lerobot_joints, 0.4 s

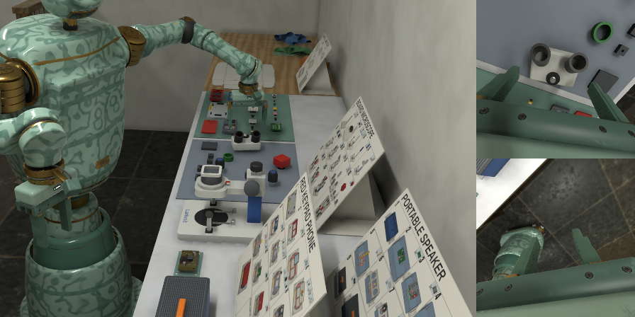R joints 90 80 -71 102 134 -124 66, 436 -464 238, 0 0 -100, 0 -100 0, 53. L joints 74 91 -81 104 112 -87 -17, 378 517 103, 0 0 -100, -83 -56 0, 110. Torso joints 285. Base. Camera 1117 -1066 826, -39 81 -44, 89 45 3
{"right_j1.pos": 90.3, "right_j2.pos": 79.9, "right_j3.pos": -71.1, "right_j4.pos": 102.3, "right_j5.pos": 133.8, "right_j6.pos": -124.1, "right_j7.pos": 65.6, "right_grip.pos": 48, "left_j1.pos": 74.1, "left_j2.pos": 91.1, "left_j3.pos": -81.3, "left_j4.pos": 104.2, "left_j5.pos": 111.8, "left_j6.pos": -87.1, "left_j7.pos": -16.7, "left_grip.pos": 100, "t1.pos": 285.3, "forward.pos": 0.0, "left.pos": 0.0, "turn_left.pos": 0.0}

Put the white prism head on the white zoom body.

{"right_j1.pos": 90.3, "right_j2.pos": 79.9, "right_j3.pos": -71.1, "right_j4.pos": 102.3, "right_j5.pos": 133.8, "right_j6.pos": -124.1, "right_j7.pos": 65.6, "right_grip.pos": 49, "left_j1.pos": 70.3, "left_j2.pos": 88.6, "left_j3.pos": -83.8, "left_j4.pos": 101.4, "left_j5.pos": 107.3, "left_j6.pos": -79.7, "left_j7.pos": -19.3, "left_grip.pos": 100, "t1.pos": 285.3, "forward.pos": 0.0, "left.pos": 0.0, "turn_left.pos": 0.0}
